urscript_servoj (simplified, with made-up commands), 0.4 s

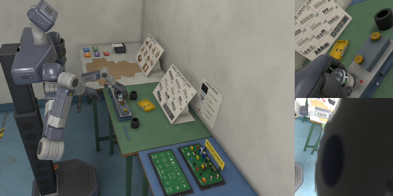R joints 98 64 -31 141 126 -108 0, 211 -232 367, 0 0 -100, 68 73 1, 96, tips 15 -12 123, 21 106 124, 4 106 125, -13 107 122, -28 104 102. L joints 63 15 -68 99 20 -66 -13, 488 188 71, 3 4 -100, -94 35 -1, 33, tips 15 -23 125, 21 -71 125, 4 -71 125, -12 -65 122, -27 -67 110. Torso joints 658. Base. Camera 163 -1233 1106, 29 77 -57, 95 -31 7
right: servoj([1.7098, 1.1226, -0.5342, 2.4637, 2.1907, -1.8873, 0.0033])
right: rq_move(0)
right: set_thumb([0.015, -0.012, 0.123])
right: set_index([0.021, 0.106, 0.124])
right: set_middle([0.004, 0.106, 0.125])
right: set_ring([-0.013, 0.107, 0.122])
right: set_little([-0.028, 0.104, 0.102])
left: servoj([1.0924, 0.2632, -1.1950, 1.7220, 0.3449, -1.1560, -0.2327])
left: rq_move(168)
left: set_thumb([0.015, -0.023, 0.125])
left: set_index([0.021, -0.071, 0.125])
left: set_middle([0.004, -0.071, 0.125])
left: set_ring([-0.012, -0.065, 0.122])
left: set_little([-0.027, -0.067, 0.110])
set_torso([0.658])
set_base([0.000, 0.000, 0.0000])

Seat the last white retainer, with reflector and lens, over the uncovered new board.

right: servoj([1.7090, 1.1237, -0.5344, 2.4638, 2.1906, -1.8863, 0.0043])
left: servoj([1.0904, 0.2312, -1.2170, 1.7154, 0.2618, -1.1267, -0.2336])
left: rq_move(208)
left: set_thumb([0.015, -0.035, 0.122])
left: set_index([0.020, -0.064, 0.124])
left: set_middle([0.004, -0.067, 0.124])
